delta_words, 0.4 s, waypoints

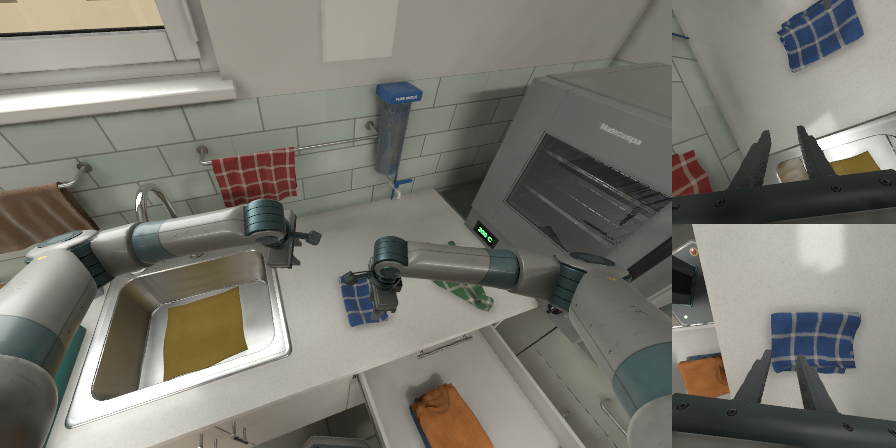R 109 689 353, -2 100 8, -5 -8 100, 40. L -112 575 457, 8 90 43, -4 43 -90, 43. Base. Head 3 45. Camera 1669, 0 71 71, 100 0 0

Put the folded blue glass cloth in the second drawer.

R left 14 down 6 near 3 tipaway 1 ccw 14 tipright 1 open 2 L left 47 up 26 near 13 tipaway 5 ccw 16 tipright 5 B500500500
